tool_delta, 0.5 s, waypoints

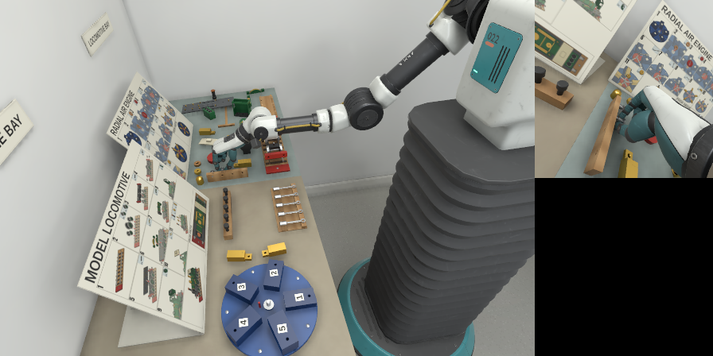R -209 675 798, -25 96 -8, -96 -26 -10, 1, tips 15 34 124, 16 56 126, 7 44 66, -10 41 59, -21 40 53. Base. Camera 1553, -5 67 74, 100 8 0

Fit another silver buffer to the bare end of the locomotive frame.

R489506470500500500499t500506499i501493498m500500498r499501499l500500499 B500500500
